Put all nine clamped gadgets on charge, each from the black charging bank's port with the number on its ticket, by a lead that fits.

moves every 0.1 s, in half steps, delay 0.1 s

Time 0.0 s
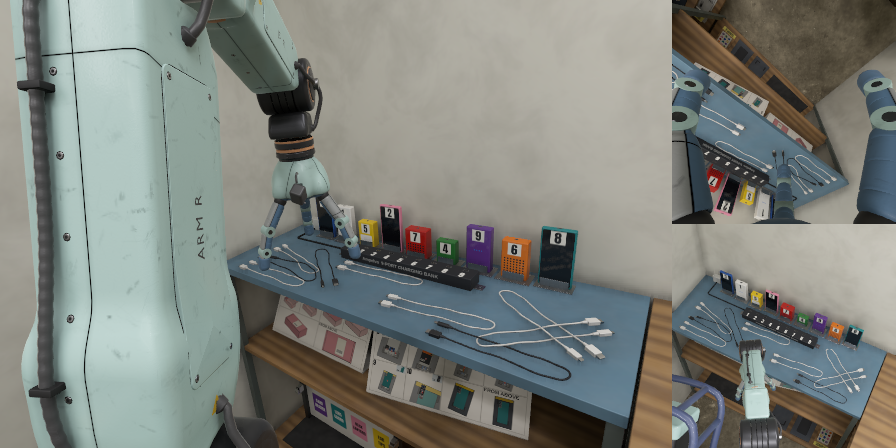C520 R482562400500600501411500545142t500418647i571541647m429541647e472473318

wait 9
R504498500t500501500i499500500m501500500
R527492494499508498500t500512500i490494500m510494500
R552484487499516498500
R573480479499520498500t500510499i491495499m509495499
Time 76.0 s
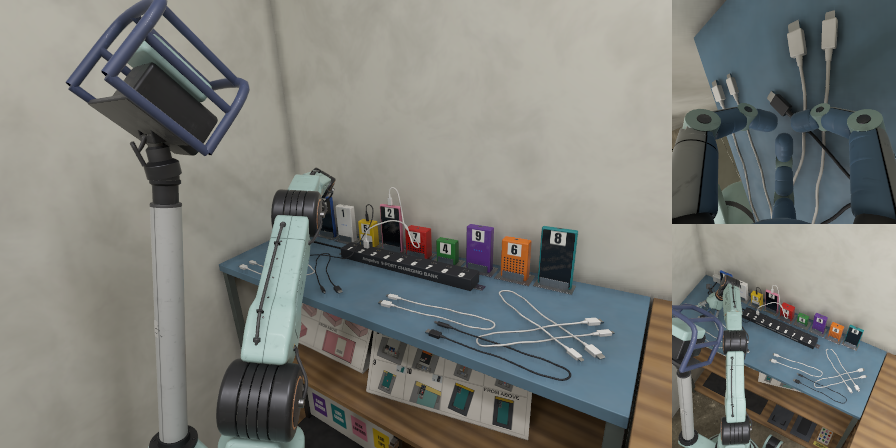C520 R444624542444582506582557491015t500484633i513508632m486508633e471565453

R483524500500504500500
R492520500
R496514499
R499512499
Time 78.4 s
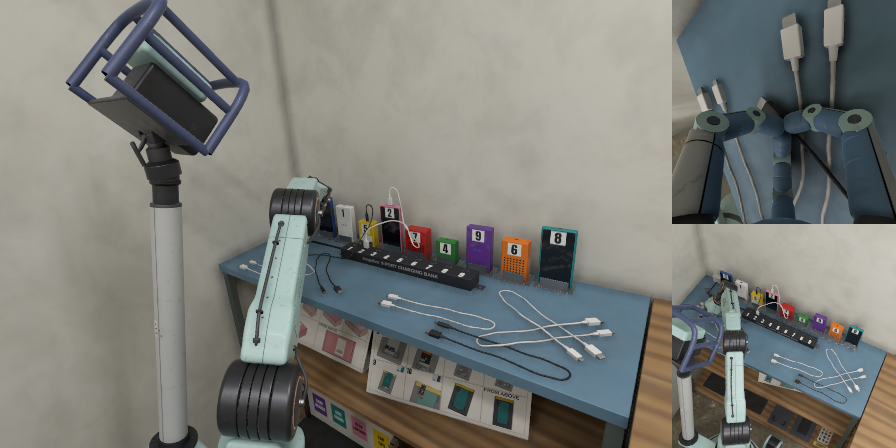C520 R443629542444583508582556489002t500492631i509503632m491503632e471564452

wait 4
R497504500
R497498500
R497492500
R499486501
R500476500t500501500
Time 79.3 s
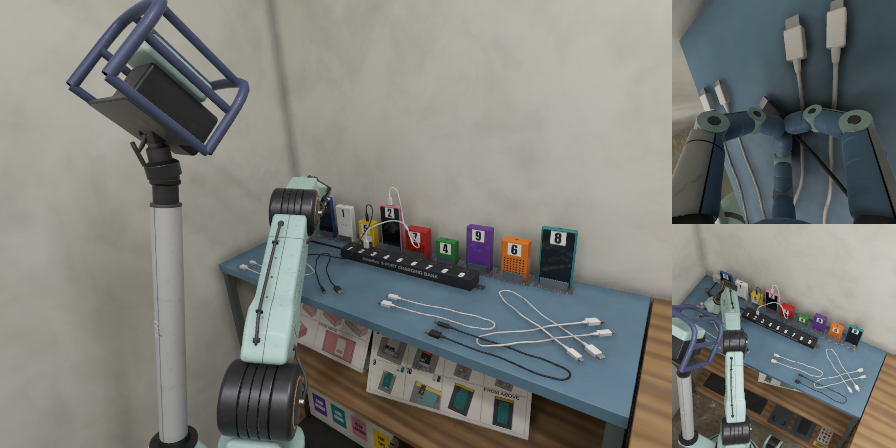C520 R442628542444583508582556489001t500492631i509504632m491504632e471564452

R500470500
R500466500
R500470500
R500482500
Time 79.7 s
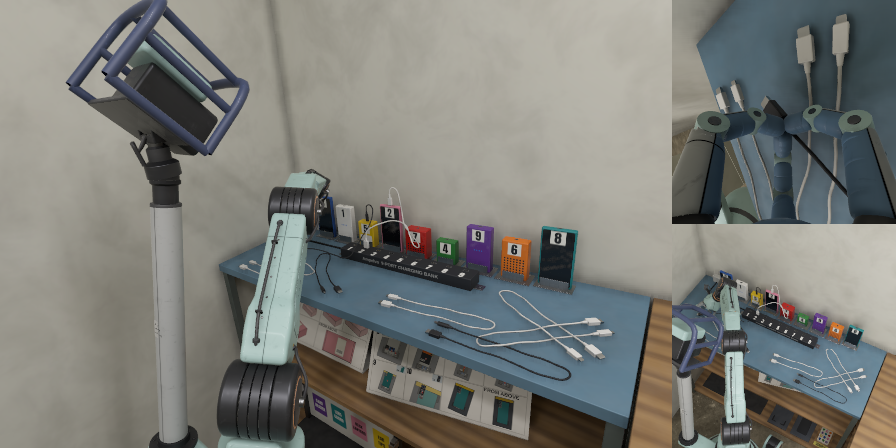C520 R442622542444583508582556489001t500492631i509504632m491504632e470563452

hold
hold
hold
R500478500503500497500
R506456497506498494500
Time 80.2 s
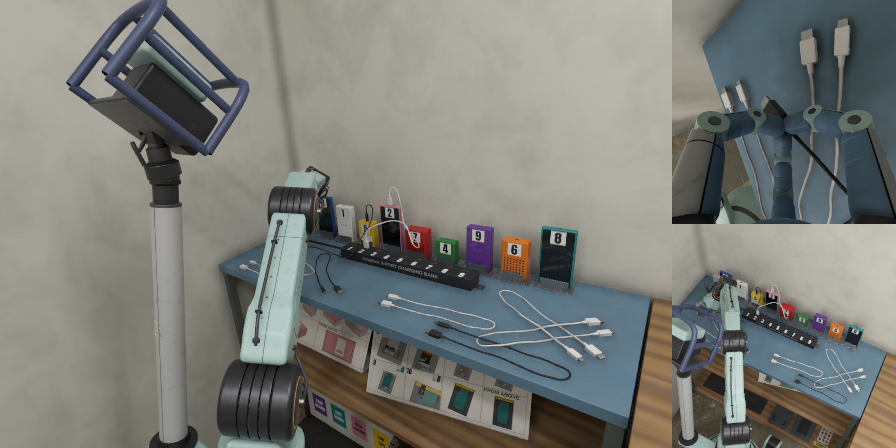C520 R442620542444583508582556489001t500492631i509504632m491504632e470563451

R523450483510498490500
R544456468513498485500
R567466452515498478500
R583480442515498469500
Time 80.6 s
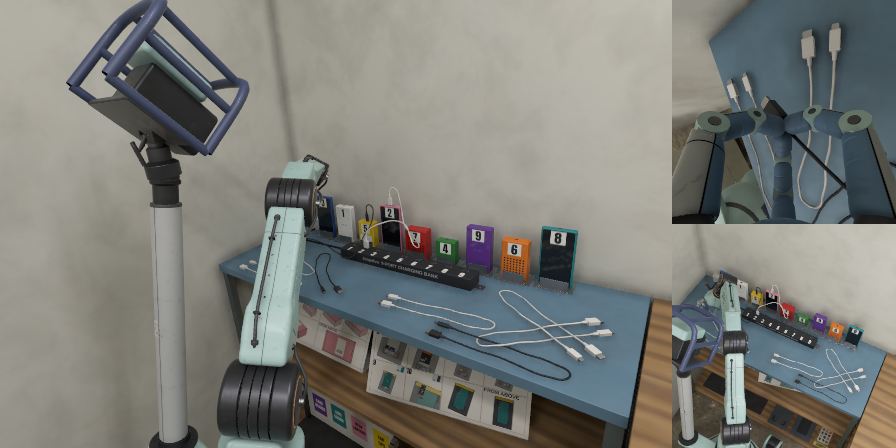C520 R447611539450586513586551494001t500492631i509504632m491504632e471555445

R587488441518494464500
R589490439519488459500
R587488438519484456500
R586488439519482456500
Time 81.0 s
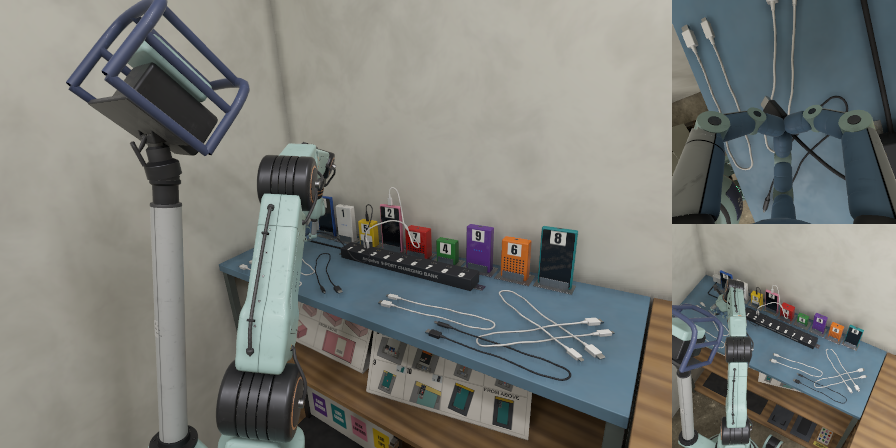C520 R469608525475594525597524505001t500492631i509504632m491504632e473538422

R587490438519480454500
R589490436518476449500
R587490438516474448500
R587490438514474448500
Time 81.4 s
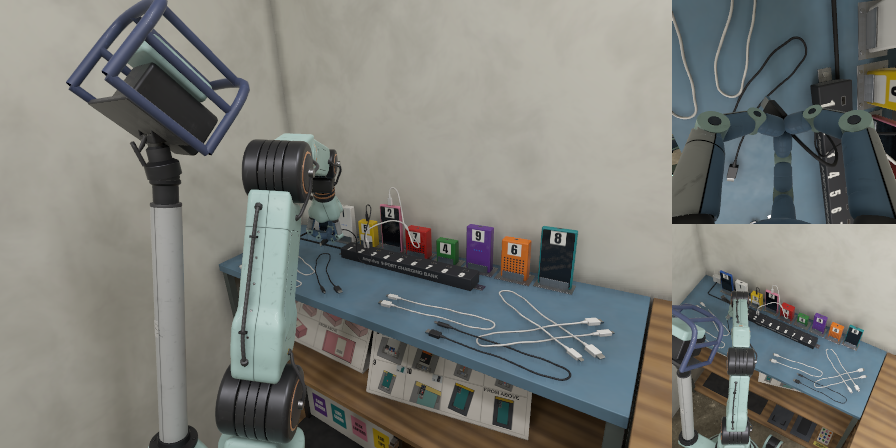C520 R488605512503593537597488523001t500492631i509504632m491504632e472530403

R589490439511474451500
R587492441506474452500
R589494442502478453500
R587496449501482458500
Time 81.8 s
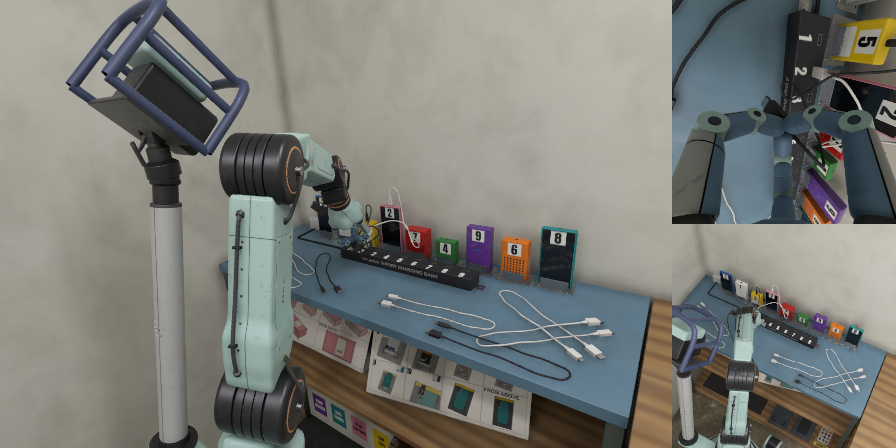C520 R506604500525585546582457536001t500492631i509504632m491504632e470527391

R585502470498484463500
R579510493496486470500
R569518514495488474500
R555522531495488480500
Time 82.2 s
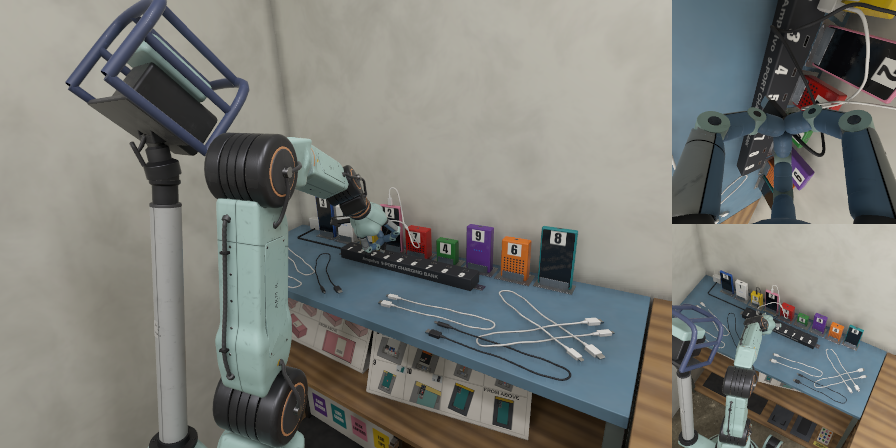C520 R524604494541577550562437546001t500492631i509504632m491504632e468526387

R543522539496490484500
R536522540496490487500
R529520533496492490500
R525516526499494493500
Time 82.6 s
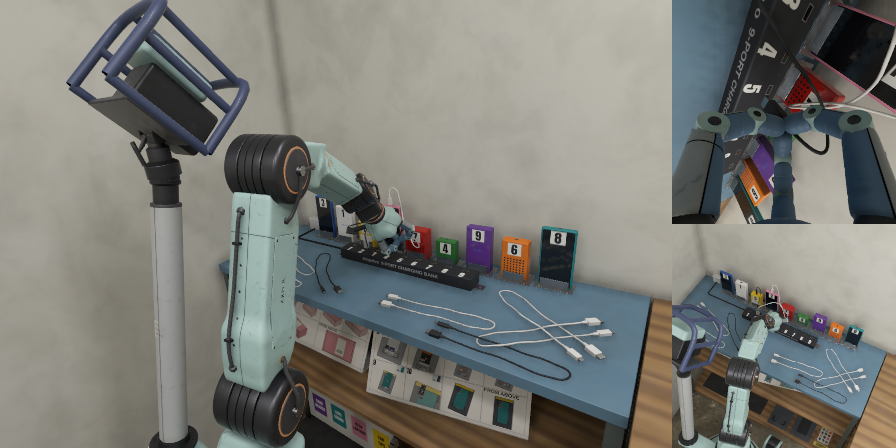C520 R535609502546573550549432554001t500492631i509504632m491504632e473529399

R515508516
hold
hold
hold
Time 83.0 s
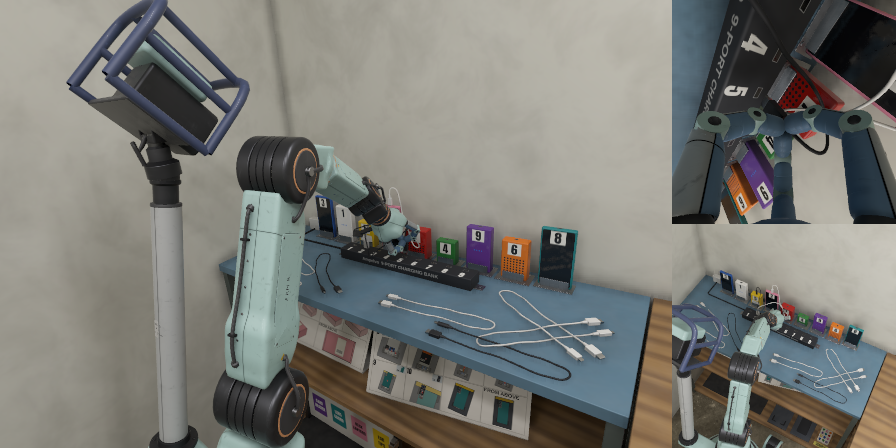C520 R538610505547572551546431556001t500492631i509504632m491504632e474530401

hold
R496504501
R492506500499500499500
R492508500
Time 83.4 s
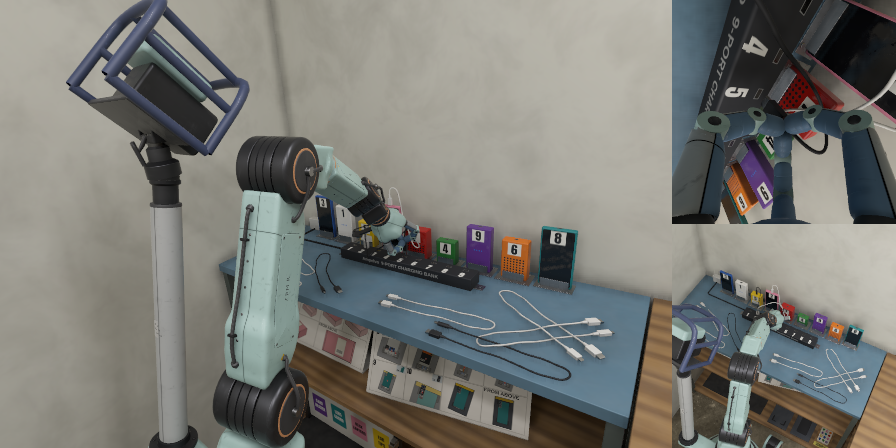C520 R537611505547572551546431556001t500492631i509504632m491504632e474530401

R493508498501502499500
R500508500
R504506501500500500500
R507506502
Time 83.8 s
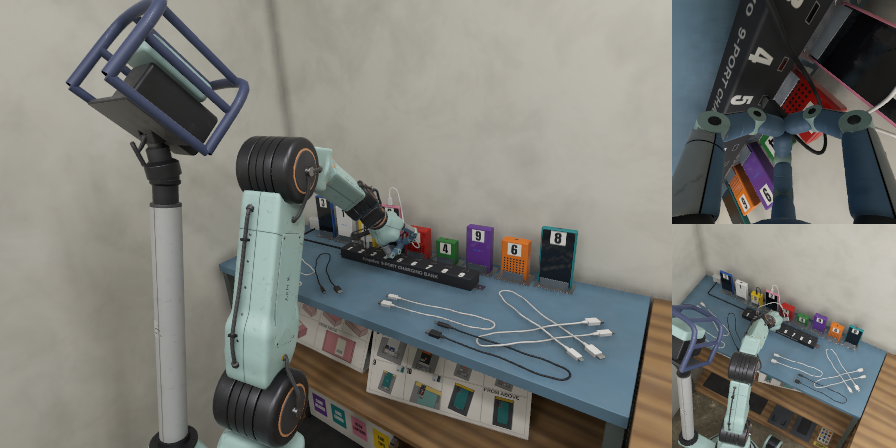C520 R536612505548572551546430555001t500492631i509504632m491504632e474530402

R507504502
R504506501
R501508501
R499512499
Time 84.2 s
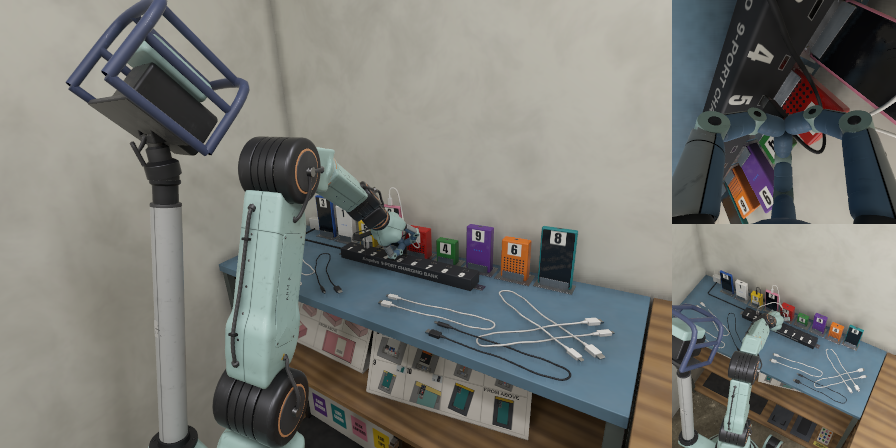C520 R537613505548572551546430555002t500493631i508504632m491504632e475530403

R497514500
hold
hold
hold
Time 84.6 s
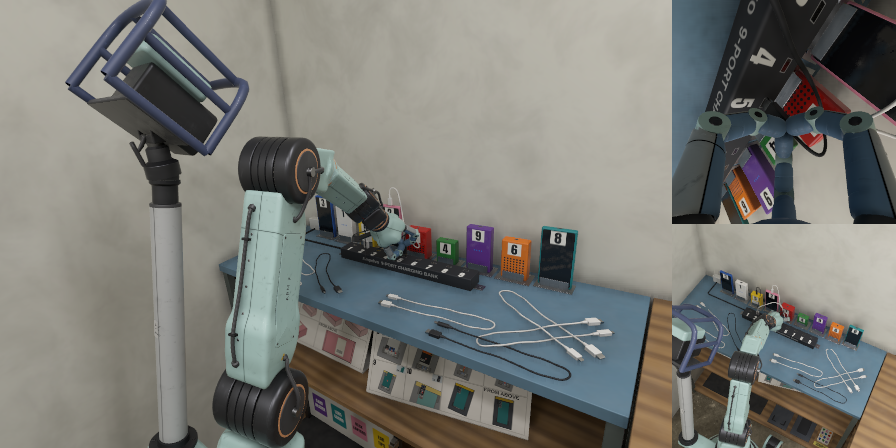C520 R537614505548571551546430555002t500494630i508506632m491505632e475530403

R500502500
R500494500
R501492499m505497497
R503494497
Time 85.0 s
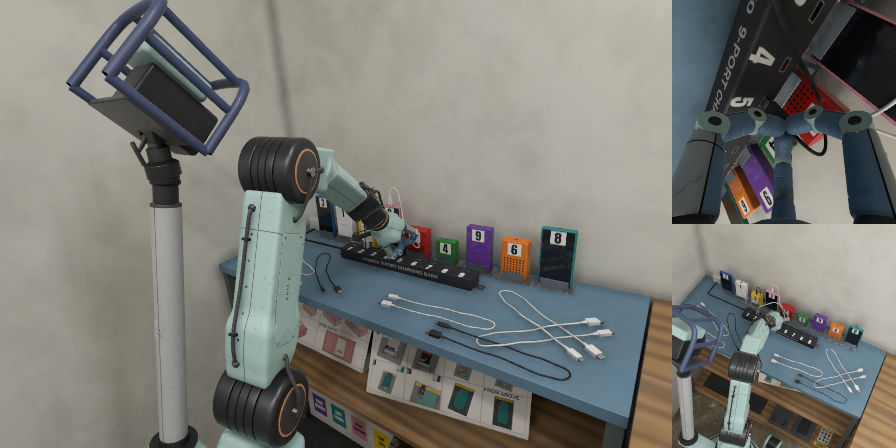C520 R537613505547572551546431555002t500493631i509504632m491504632e474530402

R503498497
hold
R500504500
R500508500
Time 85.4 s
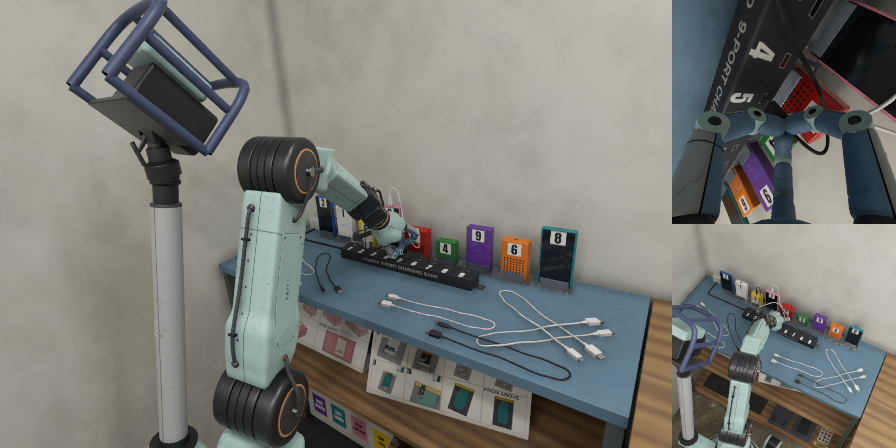C520 R537613504548572551546430555002t500493631i509504632m491504632e474530402

R500512500
R500512500
hold
R500508500
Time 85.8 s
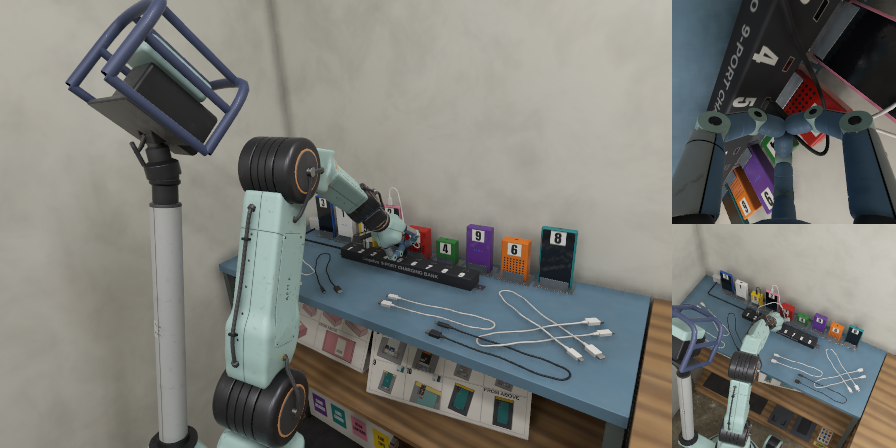C520 R537614504548572551546430555002t500493630i509505632m492505632e475530403

hold
hold
R501512499t500502499i494497496m506497496
R501518499t500505497i490494492m510494492
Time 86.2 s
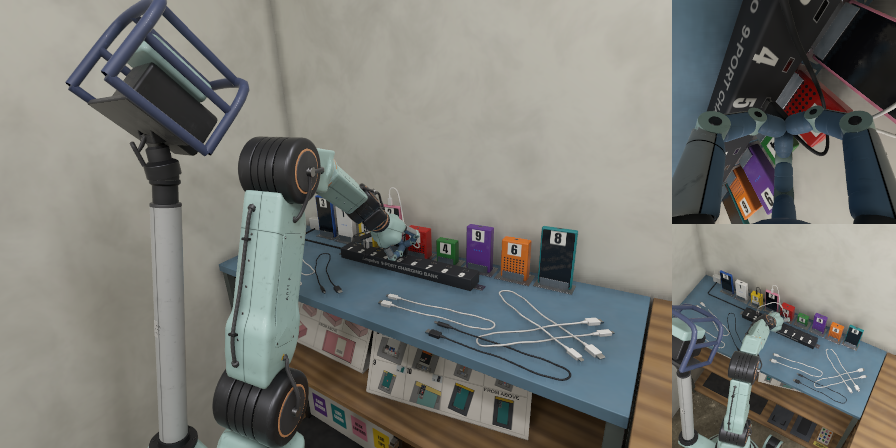C520 R537614504548571551546430555002t500493630i509505632m492505632e475530403

R501522499t500507495i486492489m514492489
R503524500i486491489
R501524501
R501524501
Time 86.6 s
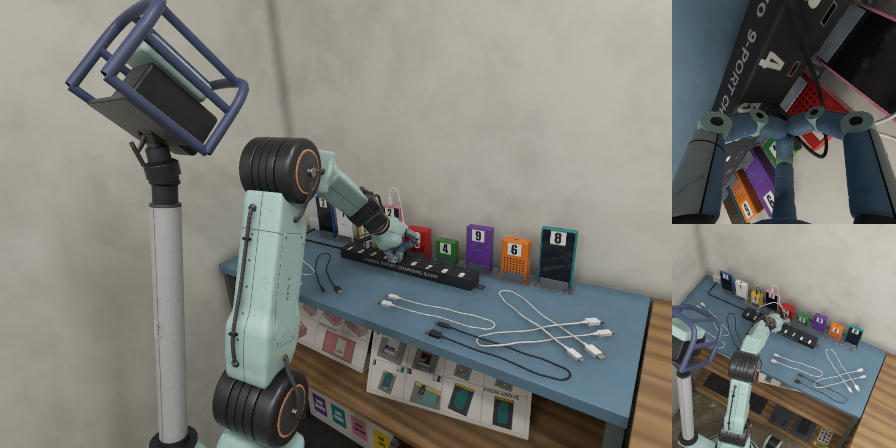C520 R537616504548571551546430555001t500495629i509506632m492506632e475531403

R501526501
R503530503
R503530503
R503528503
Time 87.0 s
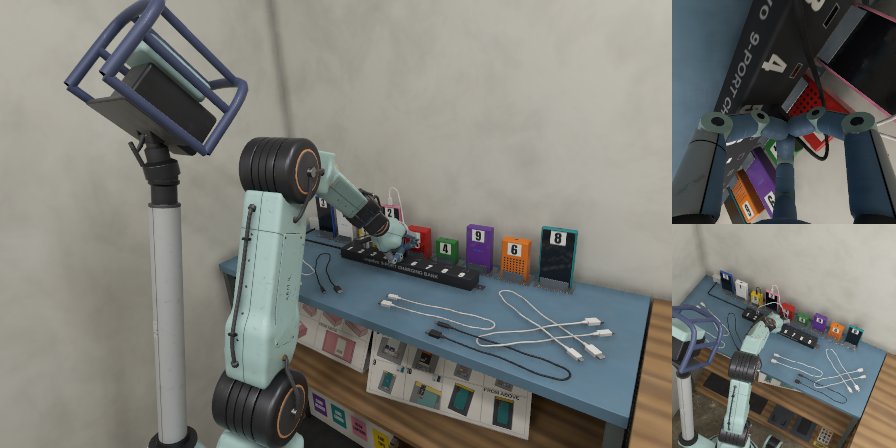C520 R537617504548571552545429554002t500496628i509508631m491507631e475531403

R504518504
R504510504
R504502504
R503496503
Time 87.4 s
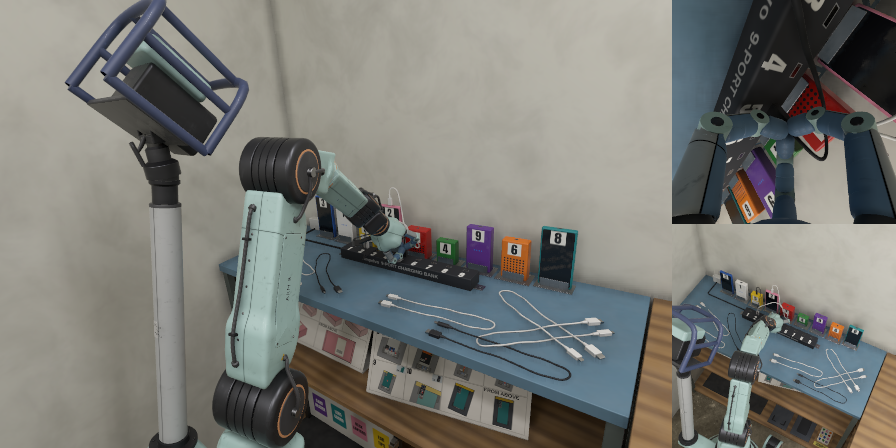C520 R537616504548571551546430555001t500495629i508506631m491506631e475531403

R503496503
R501496501
R501496501
hold
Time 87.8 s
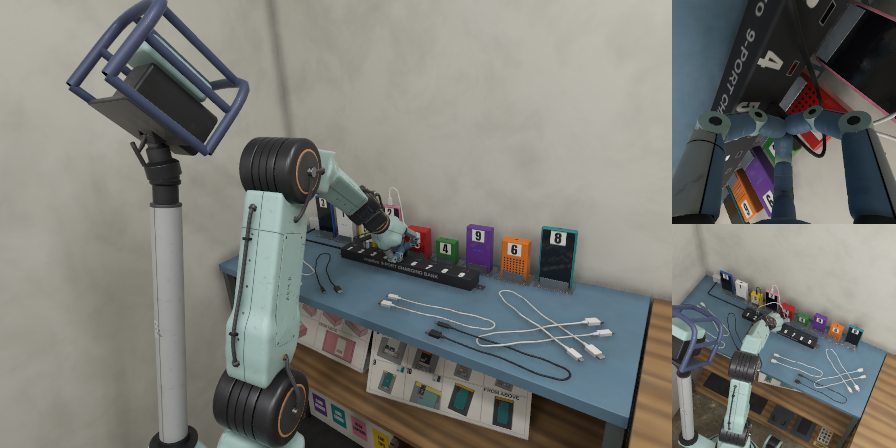C520 R537616504548572551546431555001t500494630i508504632m492504632e475531403

hold
hold
R499490496t500507496i487494489m513494489
R494480491501502501500t500501499i494497494m506498494
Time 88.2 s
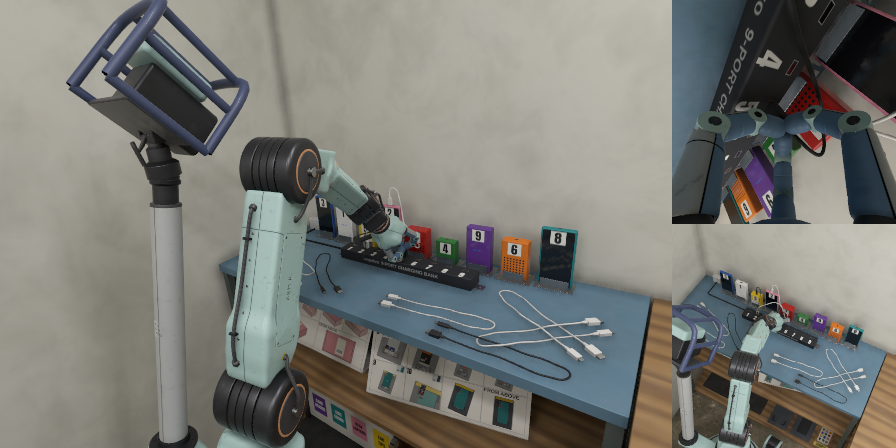C520 R537615504548572551546431555001t500493630i508504633m492503632e475531403

R482470478501508507500t500494502i502503499m498503499
R470464463500516514500t500491502i506505501m494505501
R461464448501528527500
R459468440499538537500
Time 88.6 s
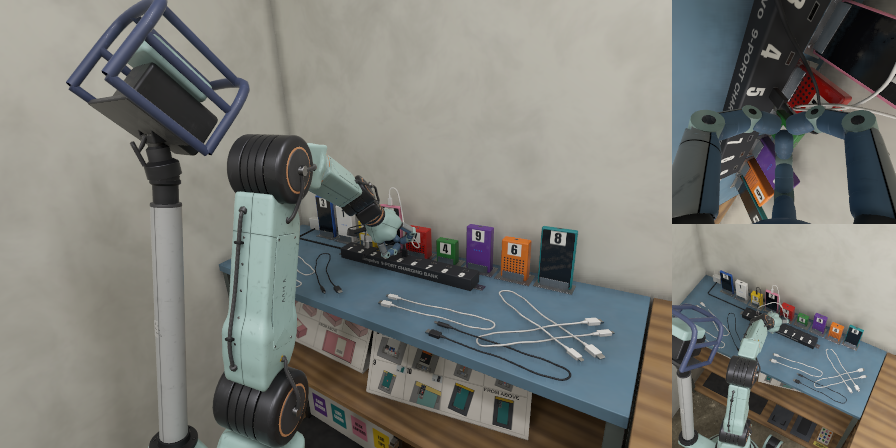C520 R532608497545576546559436548012t500485632i512507632m488507632e471528395

R466480436496544545500
R478494437494544548500
R491504439491544548500
R498508441489544549500
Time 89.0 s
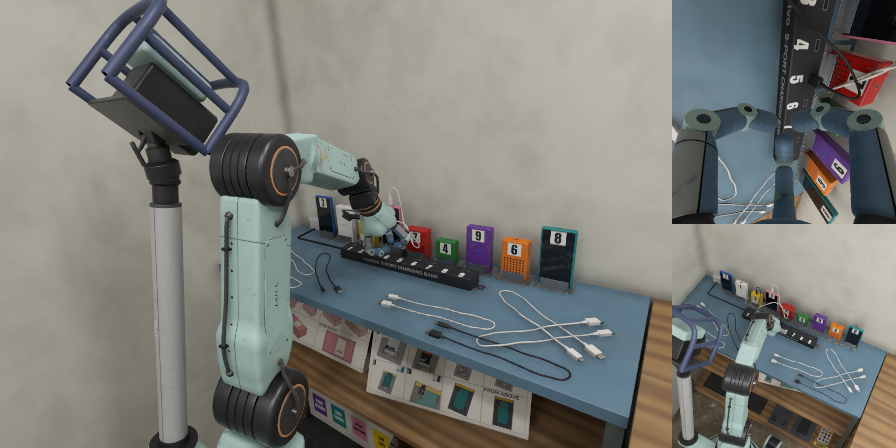C520 R526606483530590531589462525015t500484632i514508633m487508633e468526390

R501512443491544551500
R502514445492542552500
R504514446495540552500
R504512446496540551500
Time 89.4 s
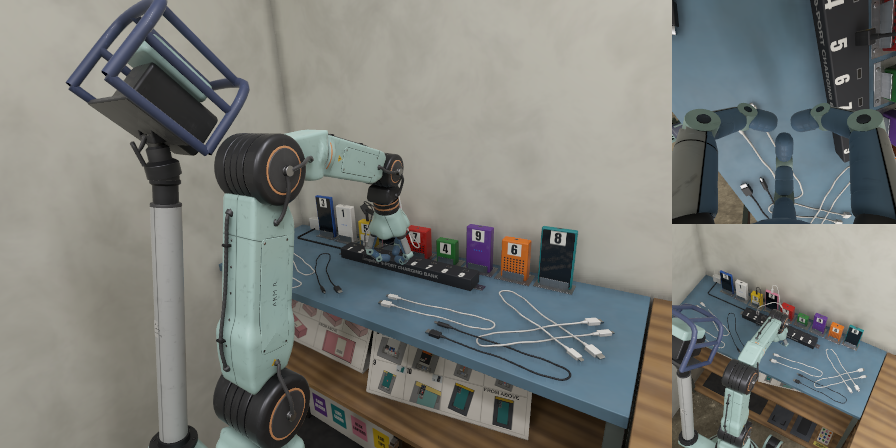C520 R525609470501598522600500496015t500484632i514508633m487508633e470527393

R505516445496540551500
R504520443498540552500
R504524446499538551500
R504528452499532545500
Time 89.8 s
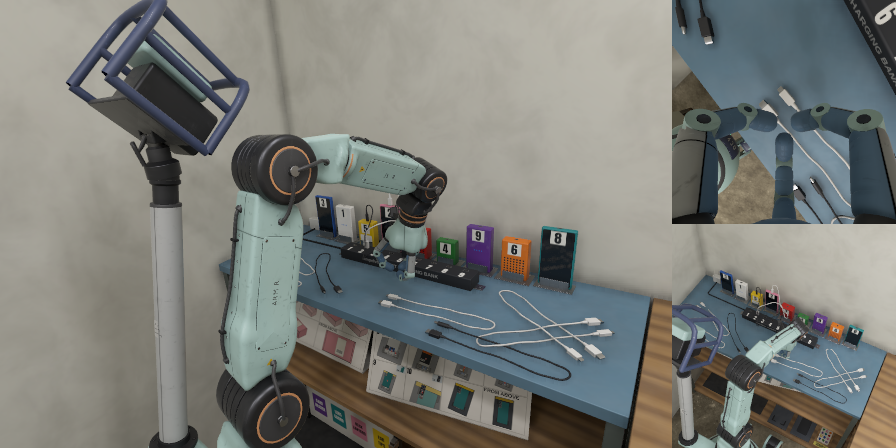C520 R525612459471592525587537468015t500484632i514508633m487508633e475529397

R502534459498526541500
R502534470499522534500
R502522484498512521500
R500508494498504507500
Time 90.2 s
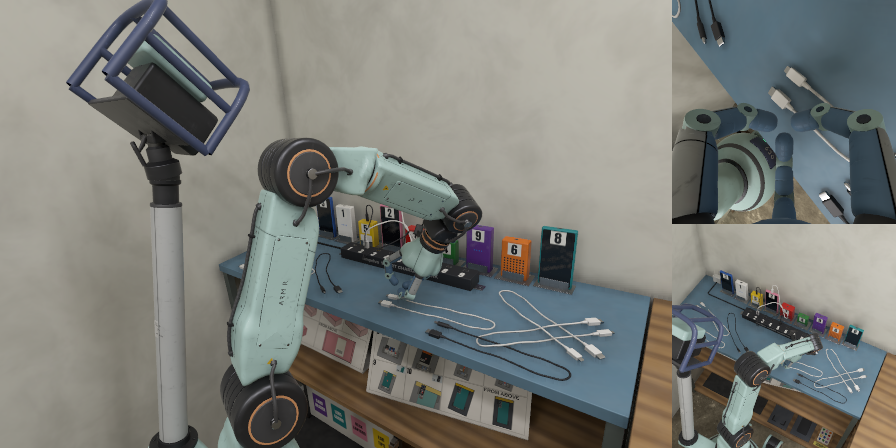C520 R525618452454583531570555455015t500484632i514508633m487508633e481531399

hold
hold
R494510506
R487520510
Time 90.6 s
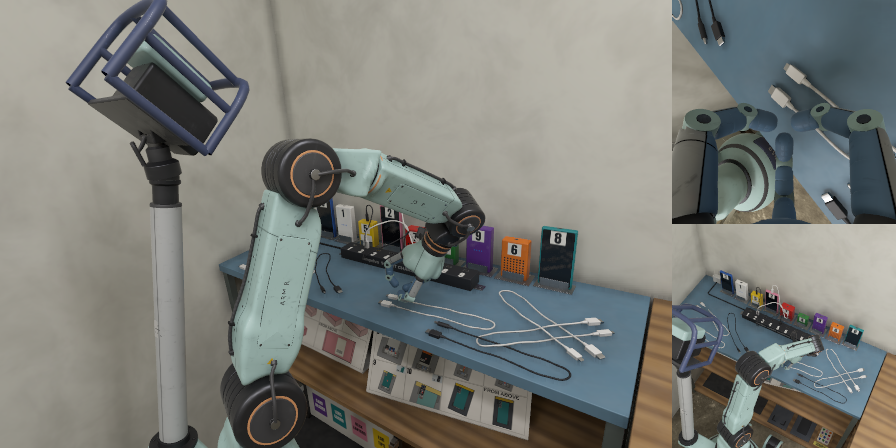C520 R524619452453583531569556455015t500484632i514508633m487508633e483531400

R481526510500502500500
R481528510
R481528510500502500500
R484528510500502500500
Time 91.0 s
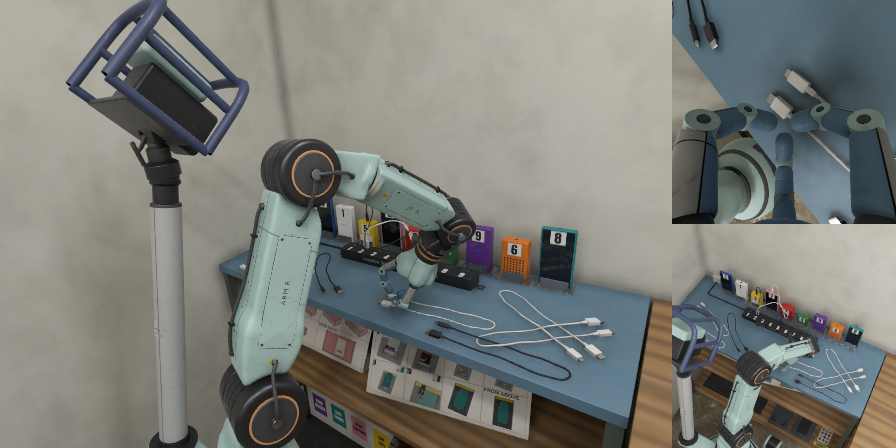C520 R520625455453583531569556454015t500484632i514508633m487508633e482532400

R491520506
R497514503
R500512500
R500510500
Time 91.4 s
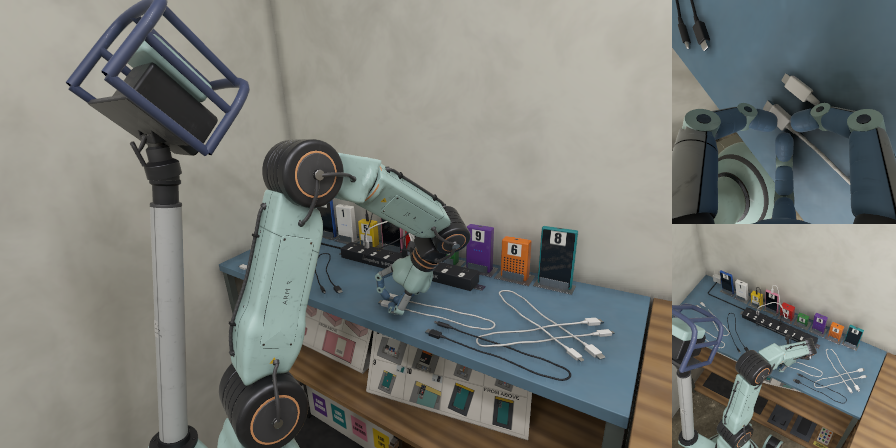C520 R519629456454583532568556453015t500484632i514508633m487508633e483532401

hold
hold
R497506500t500505500i496499500m504498500
R496510499
Rt500505500m504498500
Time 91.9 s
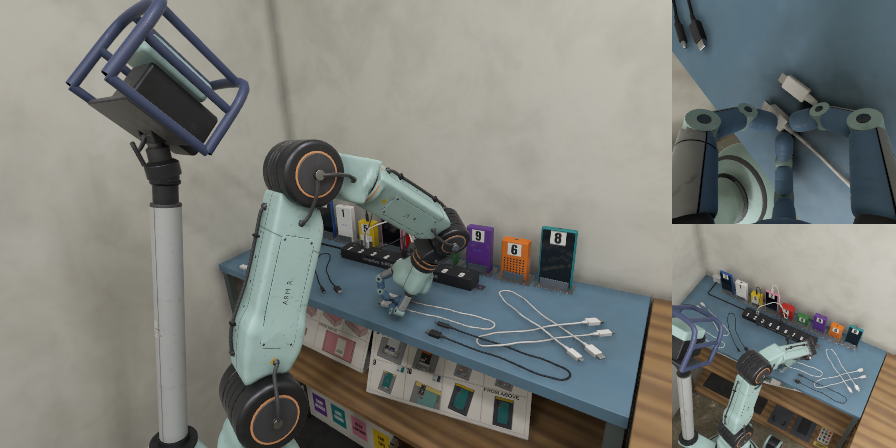C520 R519629455454583532569556454013t500485632i514506632m487507632e483532401

Rt500504500i495499500m504498500
Rt500504500m504499500
Rt500501499i498501499m501500499
Rt500503498i494500497m505498497
Rt500504497i493499496m506498496
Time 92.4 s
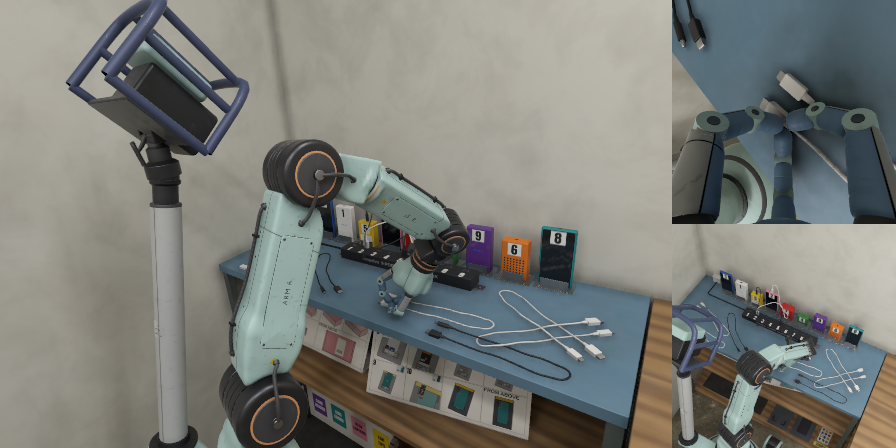C520 R519629455454583532569556454006t500490633i512504633m490504633e483532401

Rm506498497
hold
Rt500501500
hold
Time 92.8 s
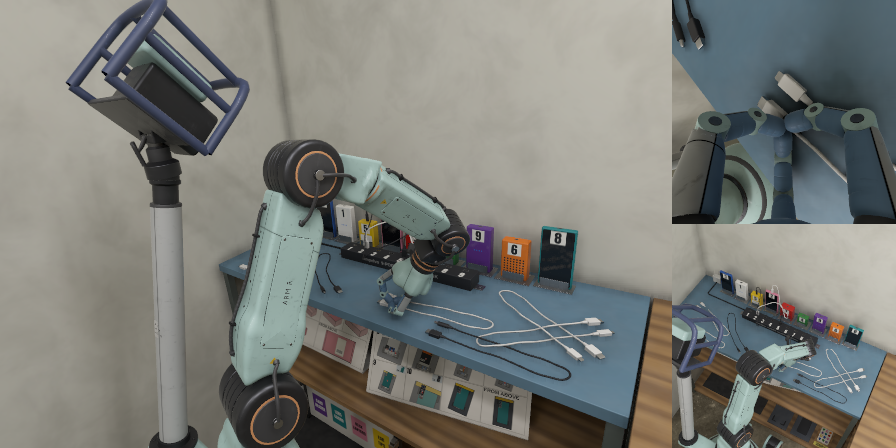C520 R519630455454583532569556454002t500493631i511503632m492503632e483532401

hold
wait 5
R497502500
R497496500
R497490500
